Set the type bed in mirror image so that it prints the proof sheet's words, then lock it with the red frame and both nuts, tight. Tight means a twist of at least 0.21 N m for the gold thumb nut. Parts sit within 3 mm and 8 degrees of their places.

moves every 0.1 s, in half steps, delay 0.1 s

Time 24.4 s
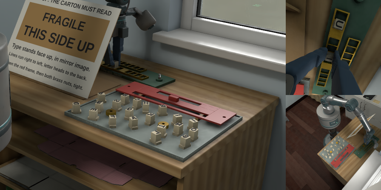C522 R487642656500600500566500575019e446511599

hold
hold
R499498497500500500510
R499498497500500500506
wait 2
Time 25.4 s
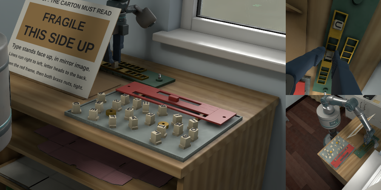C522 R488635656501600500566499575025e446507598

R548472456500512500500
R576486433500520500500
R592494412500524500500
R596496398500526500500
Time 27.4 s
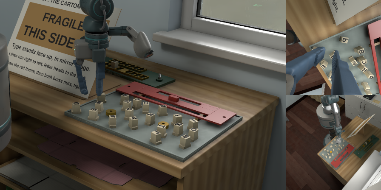C522 R470634560502600501597498523025e459474555

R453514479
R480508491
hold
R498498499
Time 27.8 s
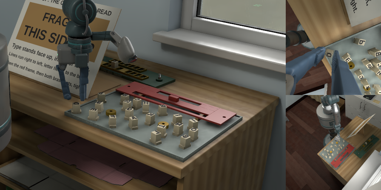C522 R466635559501600500597499523025e460476556

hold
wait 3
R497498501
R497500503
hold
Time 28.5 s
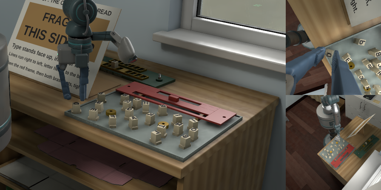C522 R466636559501600500597499523025e460476556

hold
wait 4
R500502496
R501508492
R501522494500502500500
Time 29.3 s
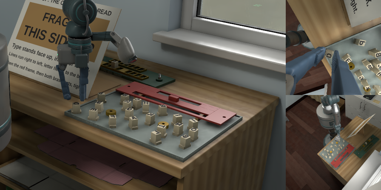C522 R466636559501600500597499523025e461477556

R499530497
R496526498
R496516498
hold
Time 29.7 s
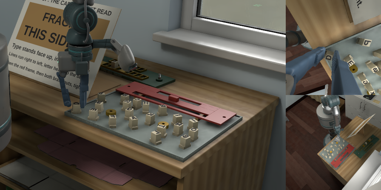C522 R466642558500600500597500522025e464482558

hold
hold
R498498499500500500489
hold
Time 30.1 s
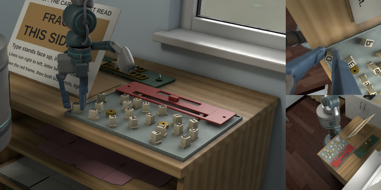C522 R466642558500600500597499522025e465482558

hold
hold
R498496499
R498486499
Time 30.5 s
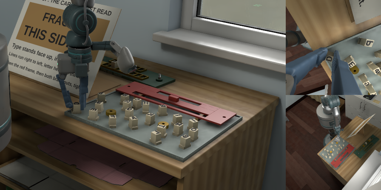C522 R466642558500600500597500522019e465482558

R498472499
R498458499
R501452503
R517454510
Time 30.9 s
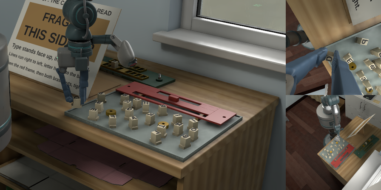C522 R466635558501600500597499522019e460475555

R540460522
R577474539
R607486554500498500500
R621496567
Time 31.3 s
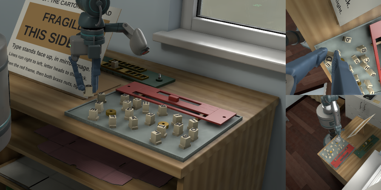C522 R483630567499600500597501523019e458473554

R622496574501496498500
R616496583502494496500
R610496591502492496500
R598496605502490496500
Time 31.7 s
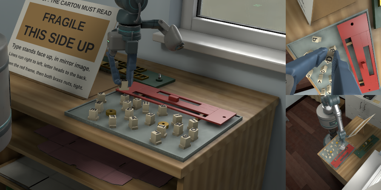C522 R504630581500600500596500526019e463482559

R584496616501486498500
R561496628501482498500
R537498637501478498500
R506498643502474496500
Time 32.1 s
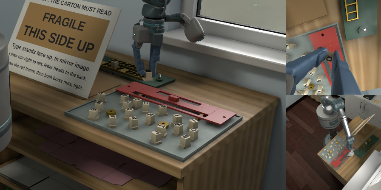C522 R518630606499600499593501538019e465494571

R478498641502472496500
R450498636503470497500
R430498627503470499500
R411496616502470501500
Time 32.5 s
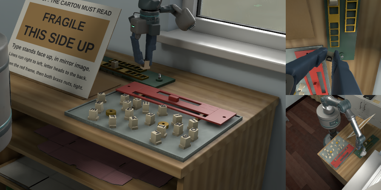C522 R511630634501600500583500556019e458501585

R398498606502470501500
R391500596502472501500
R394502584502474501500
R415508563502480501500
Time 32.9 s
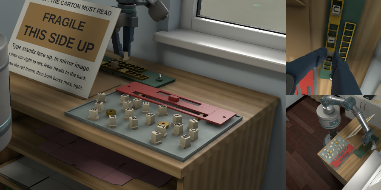C522 R490630654501600500571500571019e446503596

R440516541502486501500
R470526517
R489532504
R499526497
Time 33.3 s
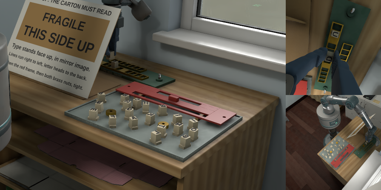C522 R482636660500600500566500575019e443507600

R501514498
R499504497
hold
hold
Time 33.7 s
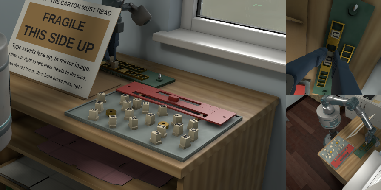C522 R482638660500600501566499575019e443509600

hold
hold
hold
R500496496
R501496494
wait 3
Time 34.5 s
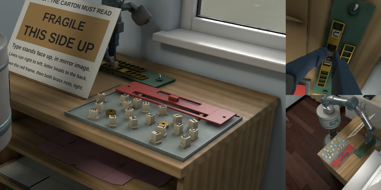C522 R483638660500600501566499575019e443508600

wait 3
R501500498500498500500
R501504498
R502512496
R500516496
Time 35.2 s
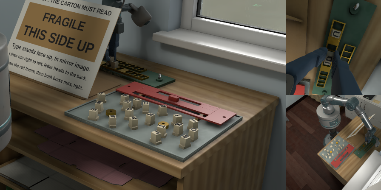C522 R483639660500600500566500576019e443510601

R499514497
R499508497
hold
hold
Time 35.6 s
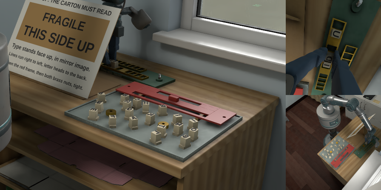C522 R483642660500600500566499576019e444511601

R499498497500500500510
R499498497500500500506
hold
hold
R499492497
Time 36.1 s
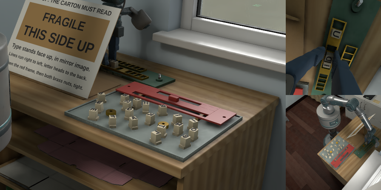C522 R483642660500600500566500576025e444512601

R501472498
R503452497500498500500
R515450485500490500500
R534464467500482500500
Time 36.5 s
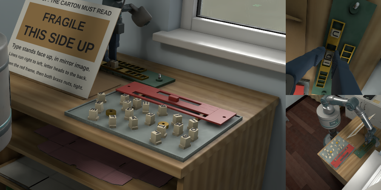C522 R484635659500600500563499577025e443507599

R563480443500466500500
R587490423500452500500
R598494408500444500500
R601496403500440500500
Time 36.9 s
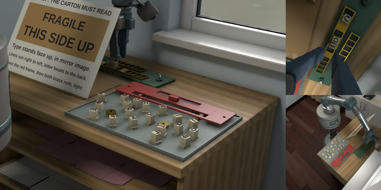C522 R497633648500600501543499590025e452504591

R599496397500436500500
R594498393498434499500
R586498387498432499500
R578496384498430499500
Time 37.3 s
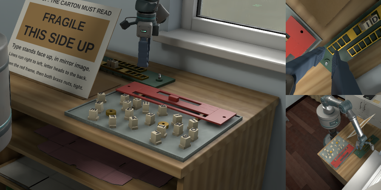C522 R518633625500600501493499600025e463503580

R568496377500426500500
R555496371500422500500
R536498365498418499500
R516498362498414499500
